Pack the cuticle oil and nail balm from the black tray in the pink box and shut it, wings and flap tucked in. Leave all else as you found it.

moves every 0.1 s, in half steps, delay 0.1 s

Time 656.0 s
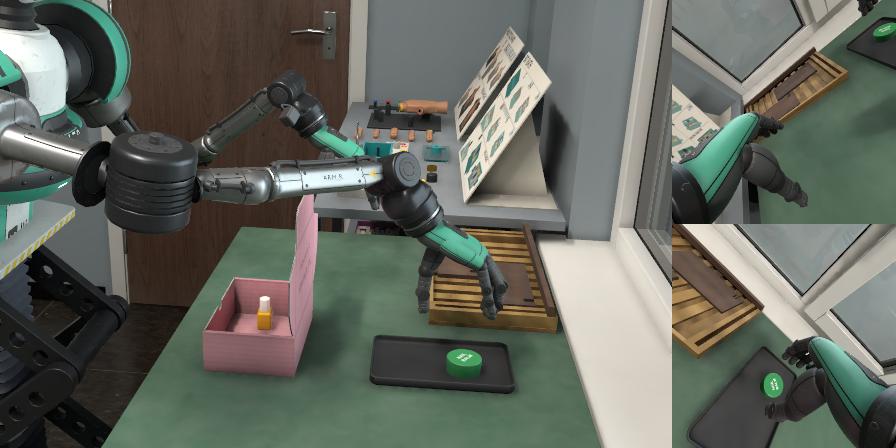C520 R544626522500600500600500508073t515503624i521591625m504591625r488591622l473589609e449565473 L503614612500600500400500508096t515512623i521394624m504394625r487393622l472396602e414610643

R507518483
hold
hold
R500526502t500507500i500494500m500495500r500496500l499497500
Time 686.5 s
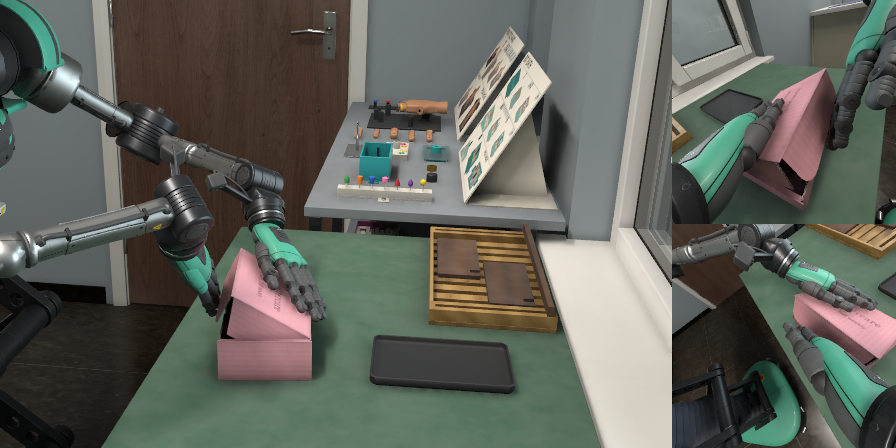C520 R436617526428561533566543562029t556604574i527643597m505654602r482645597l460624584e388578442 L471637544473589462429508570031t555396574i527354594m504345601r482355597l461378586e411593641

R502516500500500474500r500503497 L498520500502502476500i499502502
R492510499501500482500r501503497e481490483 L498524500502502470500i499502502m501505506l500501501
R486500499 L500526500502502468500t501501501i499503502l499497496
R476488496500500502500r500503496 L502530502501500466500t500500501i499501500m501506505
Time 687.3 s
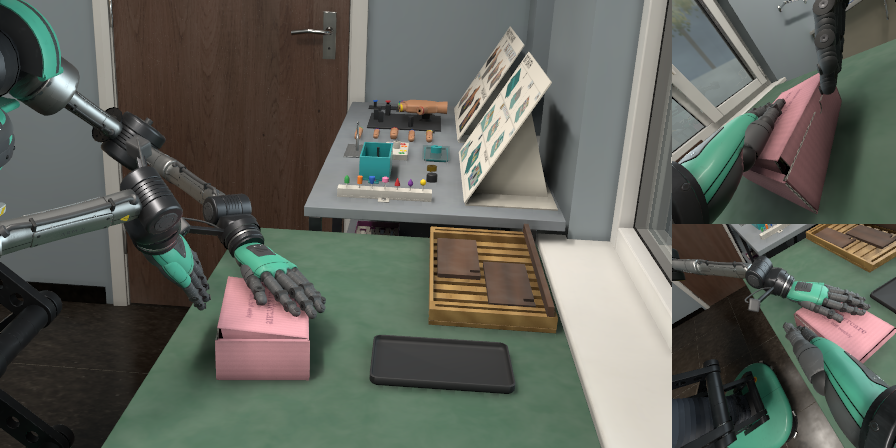C520 R429614522433567533569538562029t556604574i527643597m505654602r483646597l460624584e381574436 L475645544517591462441540570030t557397575i526357597m505348603r482355598l461380588e403598645

R481436433501500520500 L502518500502500478500t497499500i501498496m501501500
R491458455r499501498 L500510502503500488500t493497500i501499496m501500500
R497484482 L498508502t497499500i502497494m500499499
Rr500501498 Li501499497m500500501
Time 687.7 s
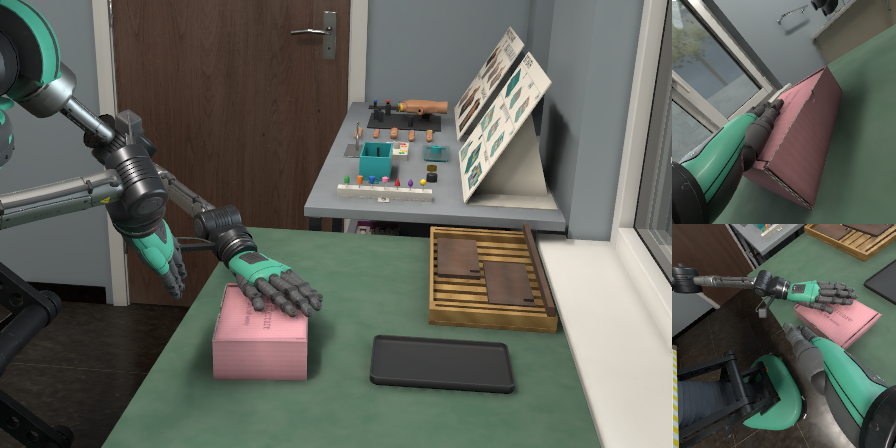C520 R425604511427559534565544562029t556604574i527643597m505654602r482643600l460624584e375568432 L476646544529588463446547570029t552395574i527355594m506347601r482355598l461379588e399602645

Lt504502500i500501502m499500501
hold
Lt504501500i500502504m499500500
R502498496 L500506502t503501500
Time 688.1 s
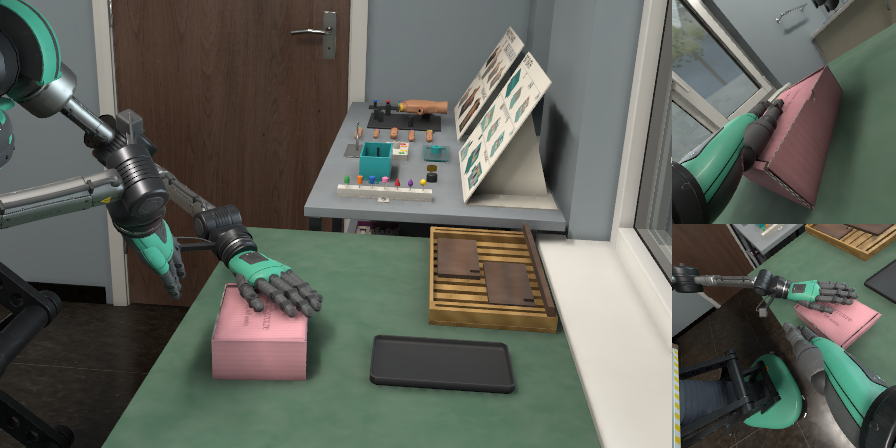C520 R425604512427559534565544562029t556604574i527643597m505654602r483642601l460624584e375568432 L476646544528588463446547570030t555396574i527356595m505347602r482355598l461379588e399602645

R502492472 L500494502t501500500
R500488446 L500478502
R499488432r499503497 L497454512i500500499
R497490436 L490436527t499500500i500500499
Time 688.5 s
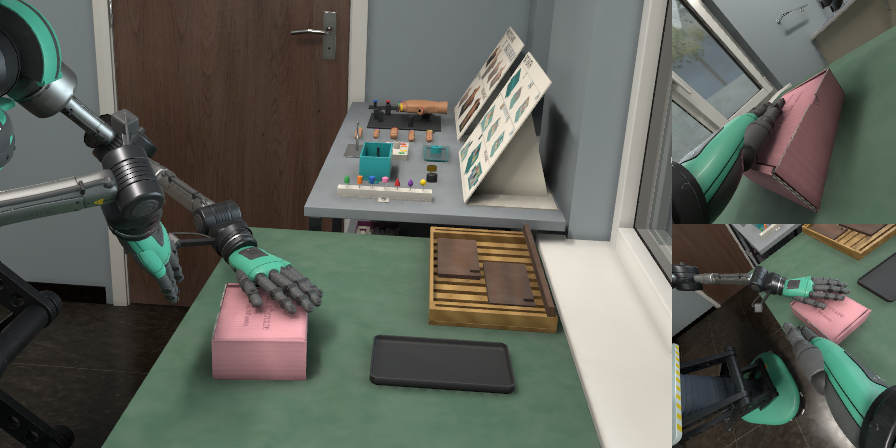C520 R425602504427559534565544562029t556604574i527643597m505654602r483643601l460624584e372567430 L476643545529588463446547570030t557396574i527356597m504347602r482355598l460379588e398602645

R497494460r500503496 L484434553i500500499
Rr500502497 L478442576i500500501
R500500500r500500499 L474458584i500500501
Rr500499501 L476472578
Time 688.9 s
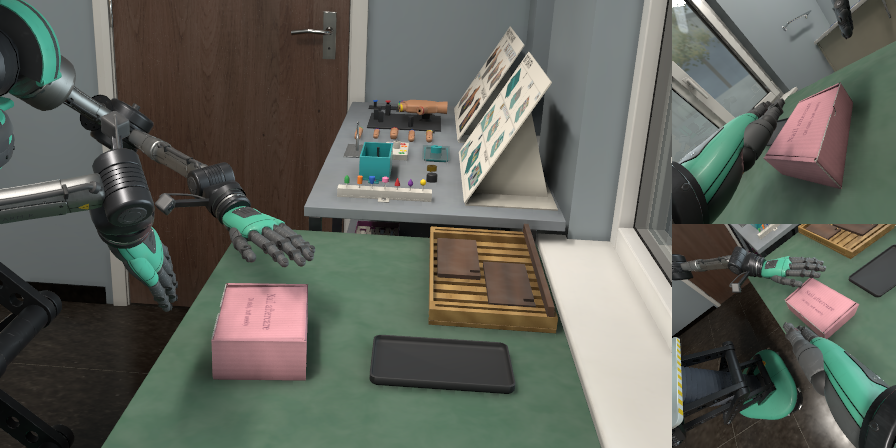C520 R425601497427559534565544562029t556604574i527643597m505654602r482646596l460624584e368564429 L472630557530588463447548570030t556396574i527356596m504347602r482355598l460379588e395594657

L483486547i500499499l500501501
Ll500498497
hold
hold
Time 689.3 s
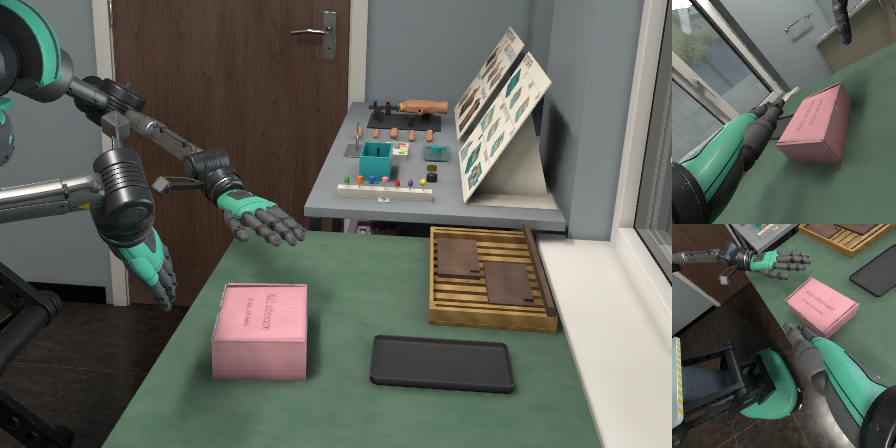C520 R425601497427559534565544562029t556604574i527643597m505654602r482645598l460624584e369564429 L469627565530588463447547570031t556396574i527355596m504347602r482355598l461380589e390586666

L500500502
hold
hold
hold
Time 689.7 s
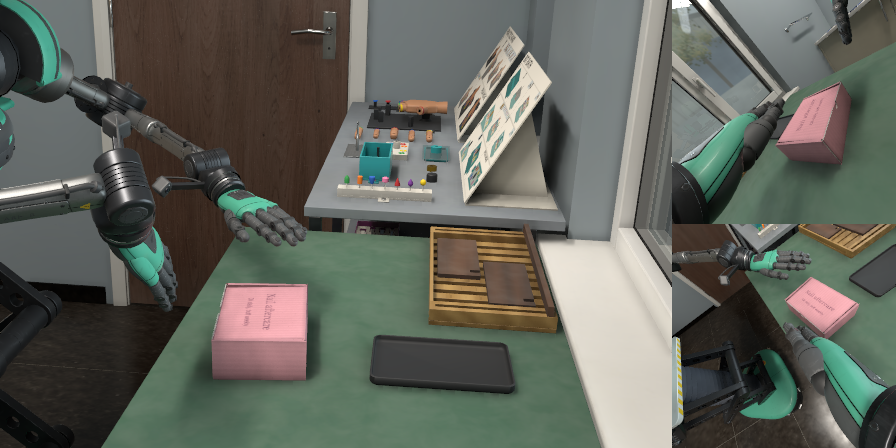C520 R425601497427559534565544562029t556604574i527643597m505654602r482645598l460624584e369564429 L469627566529588463447547570031t556396574i527355595m504347602r482355598l461379588e391586666

hold
hold
hold
hold
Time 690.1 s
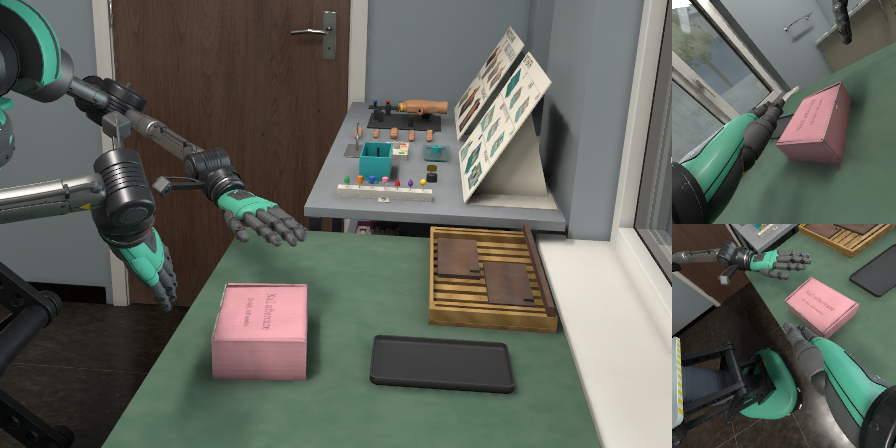C520 R425601497427559534565544562029t556604574i527643597m505654602r482645598l460624584e369564429 L469627566529588463447547570031t556396574i527355595m504347602r482355598l461379588e391586666

hold
hold
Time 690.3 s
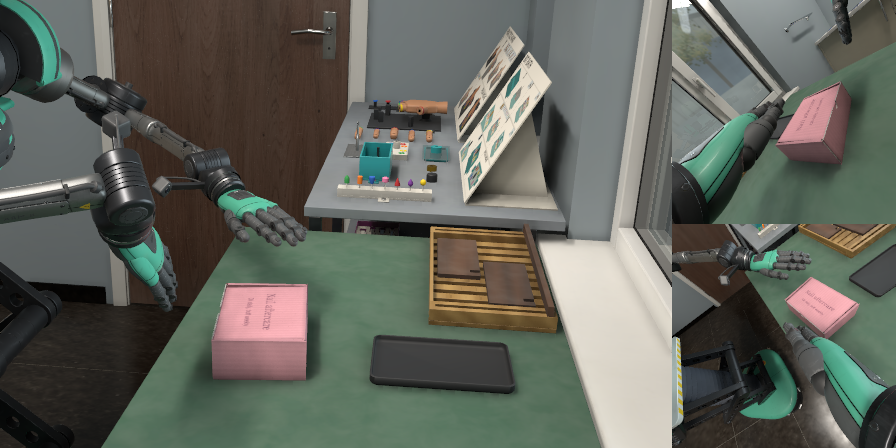C520 R425601497427559534565544562029t556604574i527643597m505654602r482645598l460624584e369564429 L469627566529588463447547570031t556396574i527355595m504347602r482355598l461379588e391586666

hold
hold
hold
hold
hold
hold
hold
hold
Ll500501501
Ll499498497
hold
hold
hold
hold
hold
hold
hold
hold
hold
hold
hold
hold
hold
Ll500501501
Ll500498497
hold
hold
hold
hold
hold
hold
hold
hold
hold
hold
hold
hold
hold
hold
hold
hold
hold
hold
hold
Ll500501501
Ll499498497
hold
hold
hold
hold
Ll500498497
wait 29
Ll500501500
hold
Ll499497497
hold
hold
Ll500501500
Ll500501500
hold
Ll500496495
hold
hold
hold
Ll499498497
hold
hold
hold
hold
hold
hold
hold
hold
hold
hold
hold
hold
hold
hold
hold
hold
hold
hold
hold
hold
hold
hold
hold
hold
hold
Ll500501501
Ll500498497
hold
hold
hold
hold
Ll499498497
done
